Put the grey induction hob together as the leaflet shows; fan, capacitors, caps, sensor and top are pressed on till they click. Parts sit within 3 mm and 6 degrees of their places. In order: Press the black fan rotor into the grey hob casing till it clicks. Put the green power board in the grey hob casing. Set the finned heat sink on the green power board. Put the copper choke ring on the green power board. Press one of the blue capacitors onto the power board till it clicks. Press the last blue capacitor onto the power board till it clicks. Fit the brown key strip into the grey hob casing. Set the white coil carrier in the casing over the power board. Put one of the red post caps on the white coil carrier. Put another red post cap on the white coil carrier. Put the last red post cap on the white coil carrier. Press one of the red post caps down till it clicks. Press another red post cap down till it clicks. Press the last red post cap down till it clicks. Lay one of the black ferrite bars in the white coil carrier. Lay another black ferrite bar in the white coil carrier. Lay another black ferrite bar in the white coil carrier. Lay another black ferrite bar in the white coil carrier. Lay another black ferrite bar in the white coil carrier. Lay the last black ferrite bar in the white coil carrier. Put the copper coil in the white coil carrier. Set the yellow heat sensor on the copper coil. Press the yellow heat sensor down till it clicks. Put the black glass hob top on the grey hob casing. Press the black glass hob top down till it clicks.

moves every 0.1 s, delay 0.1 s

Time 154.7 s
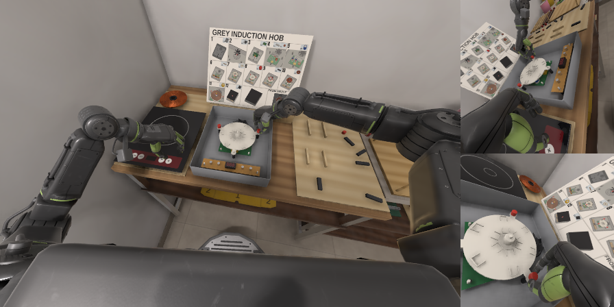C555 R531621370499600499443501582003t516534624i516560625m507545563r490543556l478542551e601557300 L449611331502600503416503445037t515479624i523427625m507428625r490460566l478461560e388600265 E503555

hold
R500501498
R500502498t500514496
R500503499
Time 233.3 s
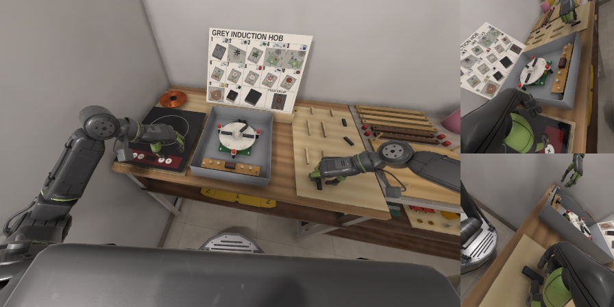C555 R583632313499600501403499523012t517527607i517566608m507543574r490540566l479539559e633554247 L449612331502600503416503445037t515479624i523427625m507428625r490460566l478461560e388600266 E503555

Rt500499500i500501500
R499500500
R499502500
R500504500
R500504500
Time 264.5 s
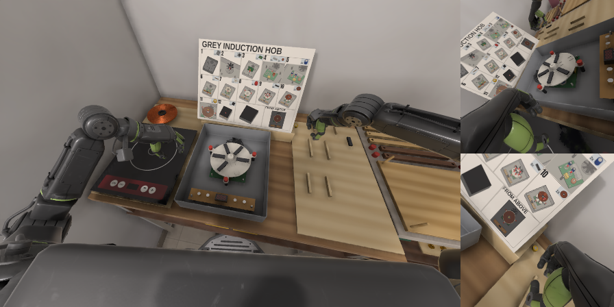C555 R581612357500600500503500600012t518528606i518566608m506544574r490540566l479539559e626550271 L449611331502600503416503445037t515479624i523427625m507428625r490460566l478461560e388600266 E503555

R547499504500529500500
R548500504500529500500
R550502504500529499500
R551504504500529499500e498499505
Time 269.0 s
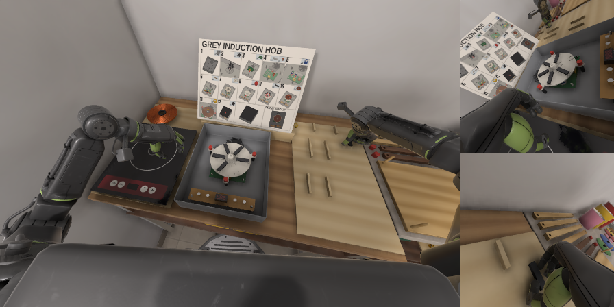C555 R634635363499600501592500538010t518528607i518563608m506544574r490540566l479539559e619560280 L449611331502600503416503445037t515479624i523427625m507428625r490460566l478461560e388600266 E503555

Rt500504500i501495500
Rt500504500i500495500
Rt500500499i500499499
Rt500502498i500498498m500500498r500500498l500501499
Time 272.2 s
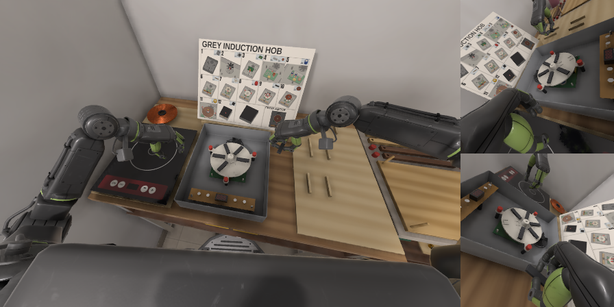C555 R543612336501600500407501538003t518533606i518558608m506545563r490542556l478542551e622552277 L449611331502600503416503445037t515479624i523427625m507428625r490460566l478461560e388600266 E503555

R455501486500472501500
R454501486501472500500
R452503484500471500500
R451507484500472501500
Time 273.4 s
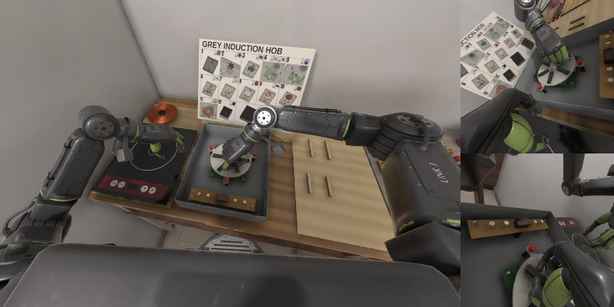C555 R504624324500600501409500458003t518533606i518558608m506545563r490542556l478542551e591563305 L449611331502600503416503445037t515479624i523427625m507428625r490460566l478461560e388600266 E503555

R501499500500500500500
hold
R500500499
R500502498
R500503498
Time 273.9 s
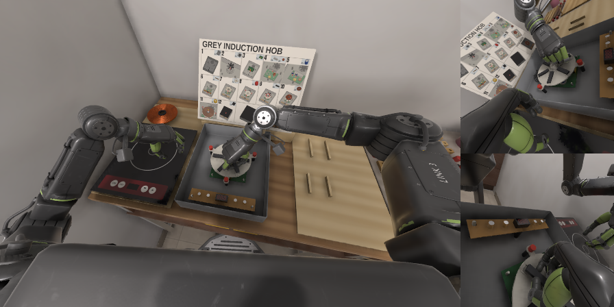C555 R504624324500600500409500457003t518533606i518558608m506545563r490542556l478542551e591563305 L449611331502600503416503445037t515479624i523427625m507428625r490460566l478461560e389600266 E503555

R501503499
R501503499t499504498i501493496r500501499
R501503499
R501502499
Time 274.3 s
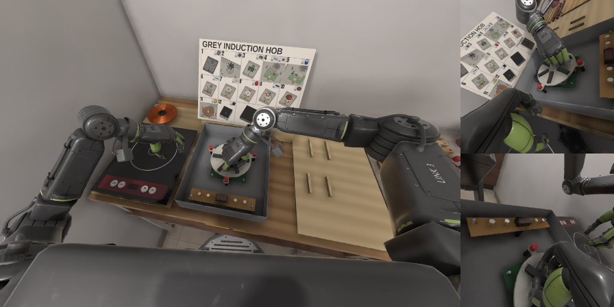C555 R504626324500600500409500458003t517533606i518558608m506545563r490543556l478542551e591564305 L449611331502600503416503445037t515479624i523427625m507428625r490460566l478461560e389600266 E503555

R501502499
R501502499
R501499499
hold
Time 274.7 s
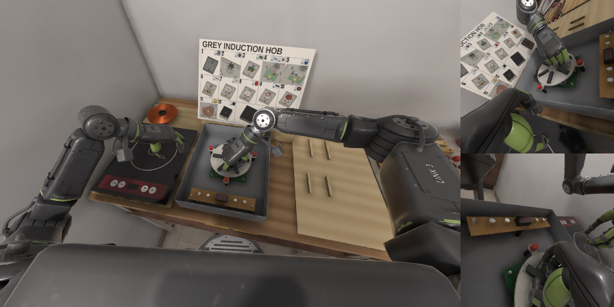C555 R504626324500600501409500458003t517533606i518558608m506545563r490543556l478542551e591564305 L449611331502600503416503445037t515479624i523427625m507428625r490460566l478461560e389600266 E503555

hold
R501499499
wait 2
R501500500
R501502500
hold
R500502499
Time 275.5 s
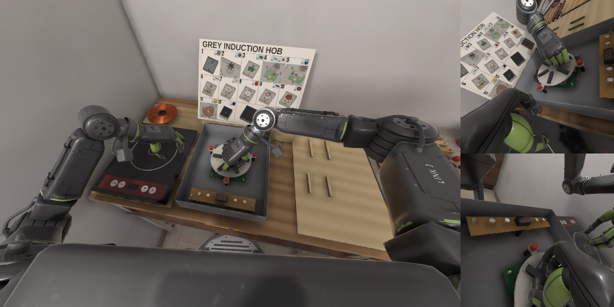C555 R504626324500600501409500458003t517533606i518558607m506545563r490543556l478542551e590565305 L449611331502600503416503445037t515479624i523427625m507428625r490460566l478461560e389600266 E503555

hold
R500501498
R501501497
hold
R502501497
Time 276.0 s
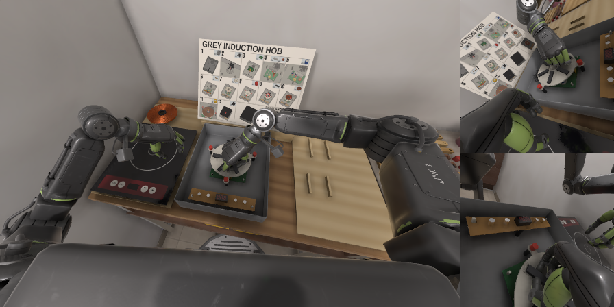C555 R504626324500600501409500458003t517533606i518558607m506545563r490543556l478542551e590565305 L449611331502600503416503445037t515479624i523427625m507428625r490460566l478461560e389600266 E503555

hold
R503501499
hold
R502500501
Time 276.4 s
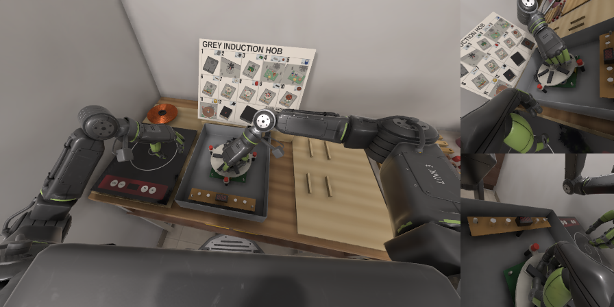C555 R504626324500600500409500458003t517533606i518558607m506545563r490543556l478542551e591565305 L449611331502600503416503445037t515479624i523427625m507428625r490460566l478461560e389600266 E503555

R501500501
R500500500
R500500499
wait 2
Lt500501500i500498500
Lt500507502i499490502m499508496
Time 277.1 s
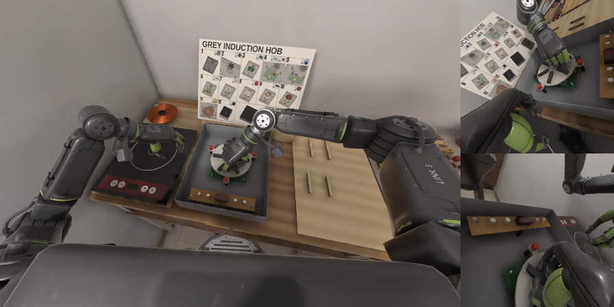C555 R504626324500600500409500458003t517533606i518558607m506545563r490543556l478542551e591565305 L449611331502600503416503445037t515479624i523427625m507428625r490460566l478461560e389600266 E503555

Lt500519502i496478502m498521480
Lt500528500i493472499m499528461
Lt500526497i494478496m501520456
Li495488496
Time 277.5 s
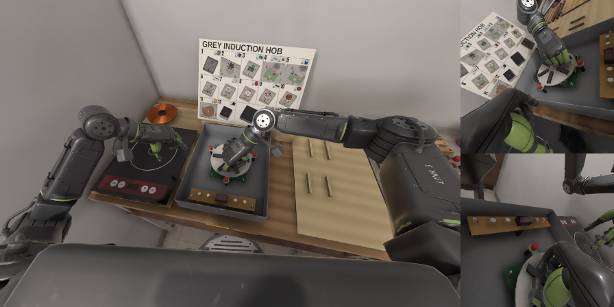C555 R504626324500600500409500458003t517533606i518558607m506545563r490543556l478542551e591565305 L449611331502600503416503445063t515506625i517400626m505456588r490460566l478461560e389600266 E503555

Lm501502489
Rt501505497i501494497 Lm500500496
hold
Rt501502499i501497499 L497497506500498500500t500489501i500512501
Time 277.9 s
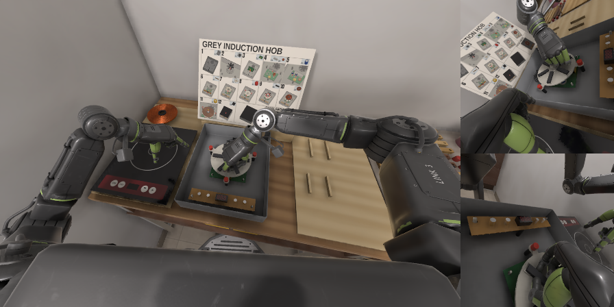C555 R504626324500600500409500458003t517533606i518558607m506545563r490543556l478542551e591565305 L449611331502600503416503445071t515512623i515396624m506457576r490460566l478461560e389600266 E503555

Rt499500500i500499500 L492495518500495500500i500512501
Rt500497500i500502500 L486494530500491500500t500486500i500512500
R500499498t499495501i499504500 L482496539500487500500t500489496i500510490
R501493498t500494500i499508500m500499503r500499502l500499501 L480497543500484500500t500488489i500512484
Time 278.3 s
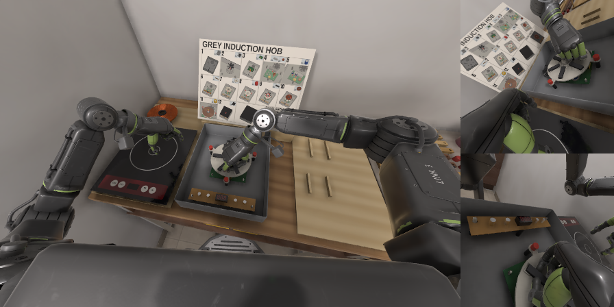C555 R504626324500600500409500458005t517532606i518559607m506545563r490543556l478542551e591565305 L445610341502600502422503437051t515499624i515409625m506457574r490460566l478461560e389599270 E503555

R501483499500501500500t500494500i499508500m500499506r500496503l500500503 L481498543500483500500t501487484i501511484
R504470500500507500500t500498500i499504501m500500507r500499505l501498504 L481497541501483500500t501492488i501503493
R510458499500515500500t501501500m500500506r500499504l501498506e521474492 L482498539501483500500t501495492i501501496
R521454498500522500500m500500506r500502505e532468484 L483498537500483500500t499497499i500503500m500500499
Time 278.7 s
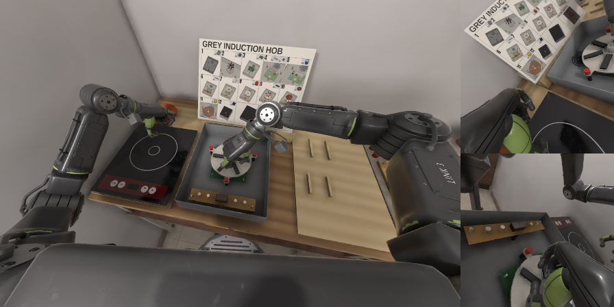C555 R505618324501600500407501464014t517526607i517567608m506544569r490541560l478541554e593561304 L436610359501600502440502420031t516485609i516421609m506457574r490460566l478461560e393597278 E503555

R533459498500526500500r500499505l500499504 L484498537500483500500t500499498i500501498m500499500
R542470497500528501500r500499504 L483498537501483501500t500495500i500505499m500500499r500500499l501500499
R547480497500529501500 L483499538501483501500t500501500i500499499m500500501r500500501l501500500
R551489497500529500500m500500501 L483501539500483500500t500501500
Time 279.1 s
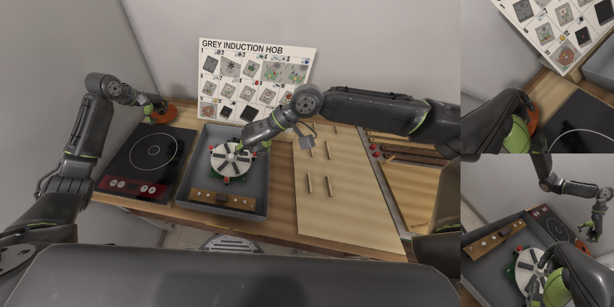C555 R520602323500600501400500503012t518528607i517566608m506544574r490540565l478539559e609549294 L428609375500600501461501408026t516482607i516425607m506456574r490460565l479461559e398594287 E503555

R552495497499528500500r500500501e535494453 L482504539500483500500r500500501
R553499496499528500500e531495450 L481508540501482500500t500501499
R554500496500527499500 L481513541501482500500
R548502496500522499500 L483521537501484500500
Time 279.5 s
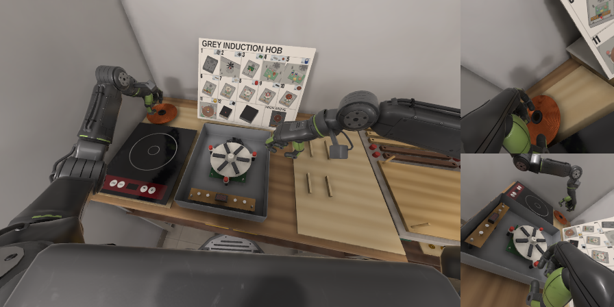C555 R545600322500600500412500548012t518528607i517566608m506543574r490540566l478539559e627546267 L419613395500600500489500401029t516483607i516423607m506456575r490460566l479461560e407588299 E503555

R537507497500515500500 L486529530501486500500
R523509498500508500500 L490533520501488500500
R509505499 L495529509501492501500
R501500499500501499500 L498520502
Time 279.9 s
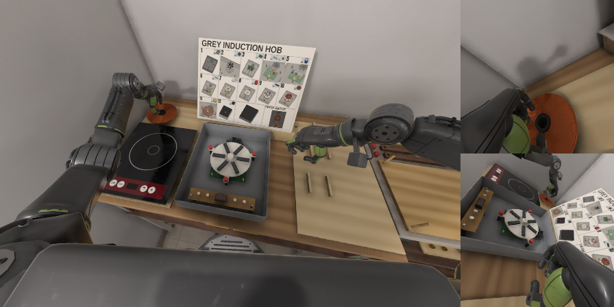C555 R556603321499600500421499561012t518528607i517566608m506543574r490540566l478539559e631548256 L415624404500600500505500400029t516483607i516422607m506456575r490460566l479461560e413586304 E503555

hold
hold
hold
hold
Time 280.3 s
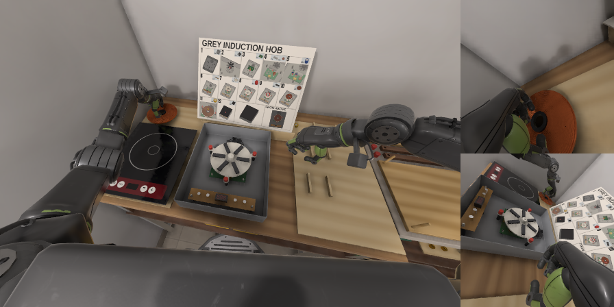C555 R556603321500600500421500561012t518528607i517566608m506543574r490540566l478539559e631548256 L415628405499600501506501400029t516483607i516422607m506456575r490460566l479461560e414587304 E503555

hold
hold
L499500499
hold
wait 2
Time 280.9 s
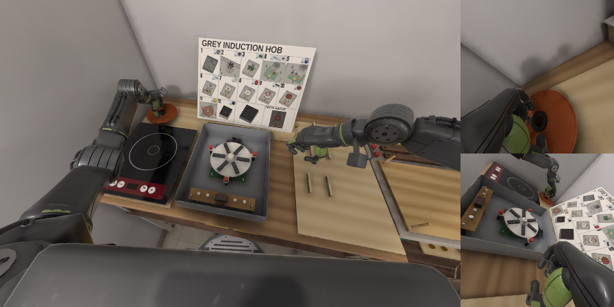C555 R556603321500600500421500561012t518528607i517566608m506543574r490540566l478539559e631548256 L415629405499600501506501400029t516483607i516422607m506456575r490460566l479461560e414587304 E503555

L500499499
L500501501
L499503502
L499503502
L500502500
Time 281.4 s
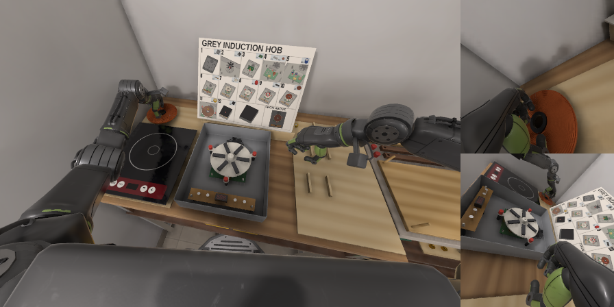C555 R556603321500600500421500561012t518528607i517566608m506543574r490540566l478539559e631548256 L415630406499600501506501400029t516483607i516422607m506456575r490460566l479461560e415587305 E503555

L500502499
L500502499
L500502499
L500501499
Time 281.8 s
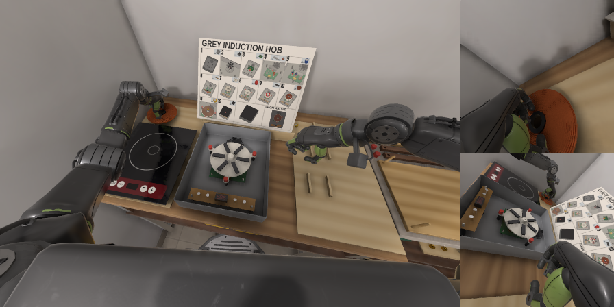C555 R556603321500600500421500561012t518528607i517566608m506543574r490540566l478539559e631548256 L415631406499600501506501400029t516483607i516422607m506456575r490460566l479461560e416587305 E503555

L500502499
L500502499
L500499499
hold
hold
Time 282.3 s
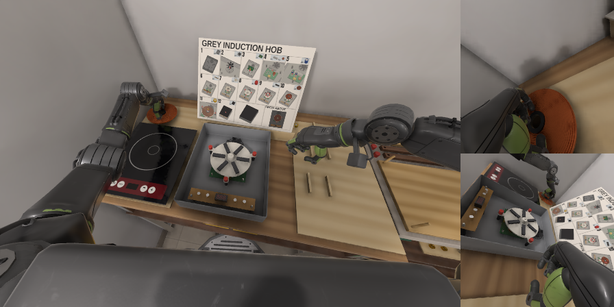C555 R556603321500600500421500561012t518528607i517566608m506543574r490540566l478539559e631548256 L415632406499600501506501400029t516484607i516422607m506456575r490460566l479461560e416587305 E503555

hold
Lt500501500
hold
Lt501499500i500501500
L499499498t501495499i501505500
hold
Lt500495500i500505500
Lt500497500i499499500
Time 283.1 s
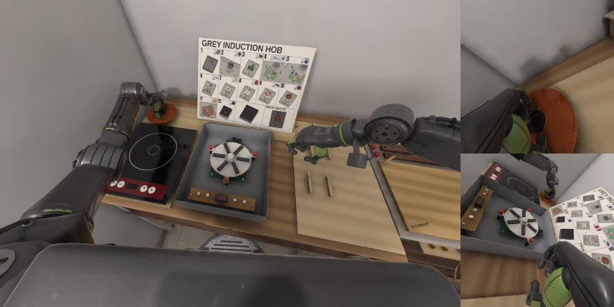C555 R556603321500600500421500561012t518528607i517566608m506543574r490540566l478539559e631548256 L415632406499600501506501400024t517480606i517425608m506456575r490460566l479461560e416587305 E503555

hold
Li500498500
Lt500499500
Lt501497500
hold
Lt501500500
Lt500496498i501507498m500500498r500500498l500500499
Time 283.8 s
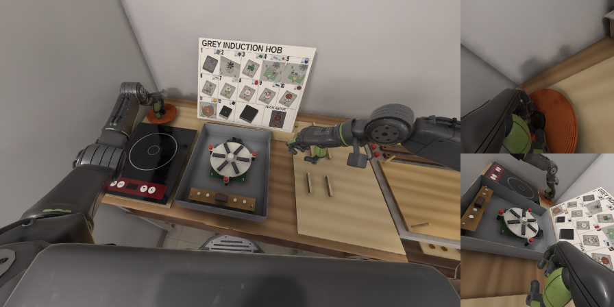C555 R556603321500600500421500561012t518528607i517566608m506543574r490540566l478539559e631548256 L415632406499600501506501400020t517476606i516425608m506456575r490460566l479461560e416587305 E503555

Lt501488496i502515495m500500497r500500497l500500498
Lt502480492i504521490m500500497l501500497
Lt502477491i504522490m500500497r500500497
L500500499t502477490i504523489m500500497r500500497l501499497
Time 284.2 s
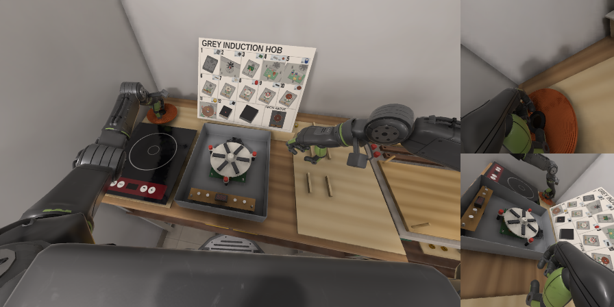C555 R556603321500600500421500561012t518528607i517566608m506543574r490540566l478539559e631548256 L415632406499600501506501400019t518476606i517426608m506456571r490460563l479461557e416587305 E503555

Lm500500497
L500501499m500500497r500500497l500500498
Lm500500497r500500497l500500498
hold
Lm500500497r500499497l500499498
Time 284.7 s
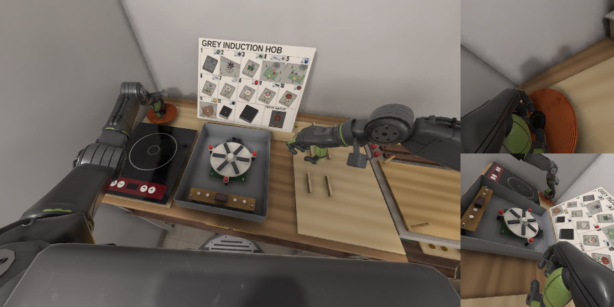C555 R556603321500600500421500561012t518528607i517566608m506543574r490540566l478539559e631548256 L415632406499600501506501400019t517476606i516426608m506456568r490460560l479461554e416587305 E503555

hold
L500502498m500500497l500499498
hold
Lm500499498r500499499l500499499
L499501498
hold
Lr500498499
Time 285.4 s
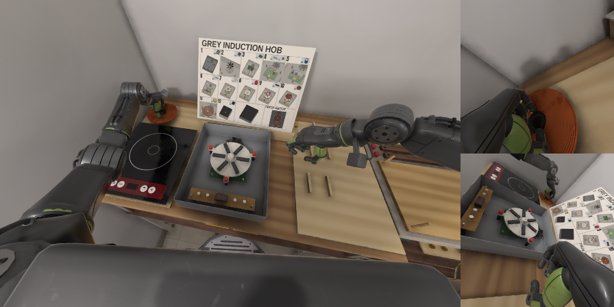C555 R556603321500600500421500561012t518528607i517566608m506543574r490540566l478539559e631548256 L415632406499600501506501400020t518476606i516426608m506455563r490459557l478459551e416587305 E503555

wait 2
L500496499
L499493498
L499486499
L500480499
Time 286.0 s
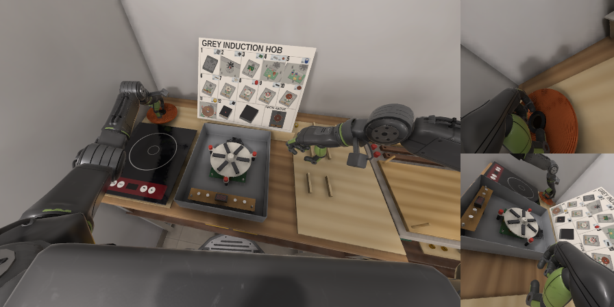C555 R556603321500600500421500561012t518528607i517566608m506543574r490540566l478539559e631548256 L415630405499600501506501400020t518476607i516427608m506455563r490457556l478459551e415587305 E503555

L500474498
L500469498
L500466499
L500466499
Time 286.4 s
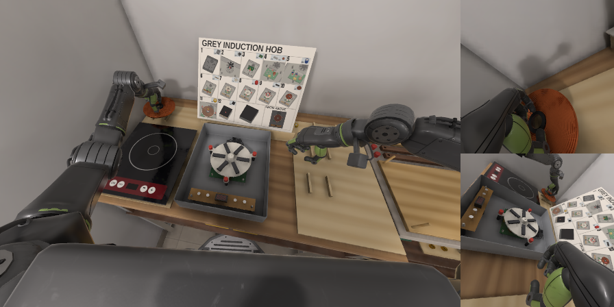C555 R556603321500600500421500561012t518528607i517566608m506543574r490540566l478539559e631548256 L415620406499600501506501400020t518476607i516427608m506455563r490457556l478459551e414585305 E503555

L500470498
L500473498
L500483499
hold
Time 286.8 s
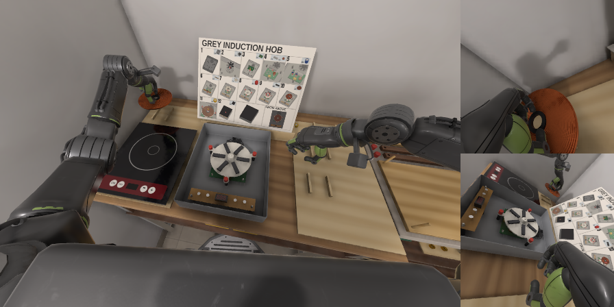C555 R556603321500600500421500561012t518528607i517566608m506543574r490540566l478539559e631548256 L415608406499600501506501400020t518476607i516427608m506455563r490457556l478459551e413580307 E503555

hold
hold
hold
Le498497500
L501497498e493493499
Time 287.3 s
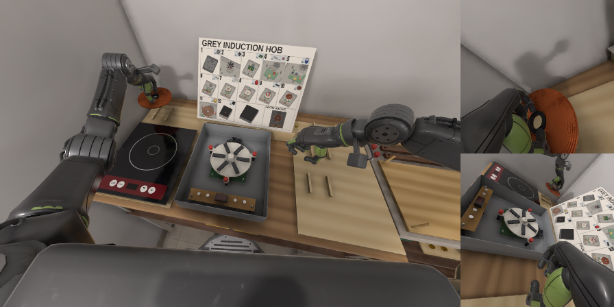C555 R556603321500600500421500561012t518528607i517566608m506543574r490540566l478539559e631548256 L415609406499600501506501400020t518476607i516427608m506455563r490457556l478459551e413579307 E503555

Le489489499
Le489488499
Le490488500
L500498498500500499500e491488501
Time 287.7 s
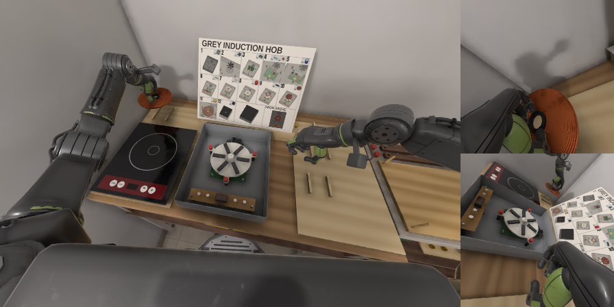C555 R556603321500600500421500561012t518528607i517566608m506543574r490540566l478539559e631548256 L415609406499600501506501400020t518476607i516427608m506455563r490457556l478459551e408575306 E503555

Le492488501
hold
L501497499500500500500
hold
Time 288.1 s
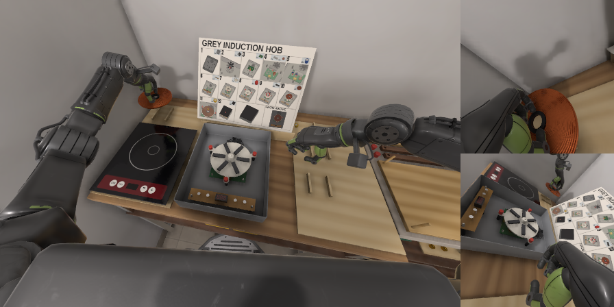C555 R556603321500600500421500561012t518528607i517566608m506543574r490540566l478539559e631548256 L415609406500600501507501400020t518476607i516427608m506455563r490457556l478459551e405572306 E503555

Lt500476488
hold
Re499494502 L502497496e500496498
L513497487500501500500
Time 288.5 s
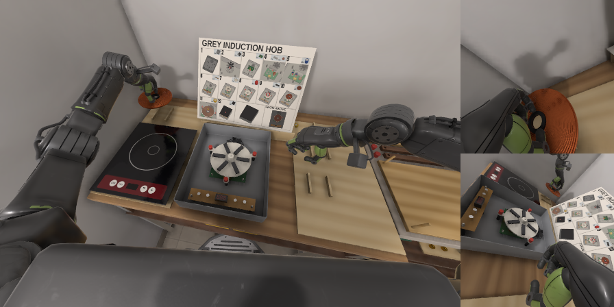C555 R556603321500600500421500561012t518528607i517566608m506543574r490540566l478539559e631548256 L415609406500600501507501400020t517476607i516427608m506455563r490457556l478459551e405572306 E503555

L524496478
L534499469500502500500
L539496466500503500500
L542497464500504500500
